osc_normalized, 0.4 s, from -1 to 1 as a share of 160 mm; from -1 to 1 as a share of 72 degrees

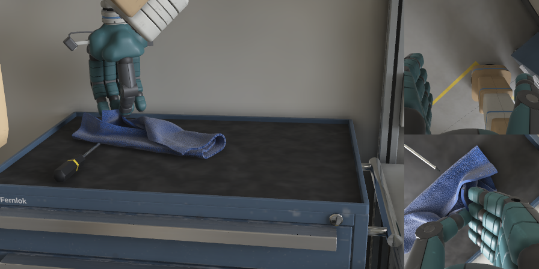R 532 -583 70, 0 -1 -100, 99 -17 0, 0, tips 0 -12 180, 43 5 183, 14 5 183, -14 5 183, -43 5 183. L 653 241 98, 0 0 -100, 0 -100 0, 156, tips 0 97 180, 43 -93 183, 14 -93 183, -14 -93 183, -43 -93 183. Camera -586 -41 407, 79 -53 -32, -57 -82 -3

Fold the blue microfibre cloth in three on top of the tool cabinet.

[0.038, -0.035, 0.084, 0.002, -0.004, -0.068, 1.00, 0.000, 0.000, 0.000, 0.000, 0.000, 0.000, 0.000, 0.000, 0.000, 0.000, 0.000, 0.000, 0.000, 0.000, 0.000, 0.000, 0.000, 0.000, 0.000, 0.000, 0.000, -1.00, 0.000, 0.000, 0.000, 0.000, 0.000, 0.000, 0.000, 0.000, 0.000, 0.000, 0.000, 0.000, 0.000, 0.000, 0.000]
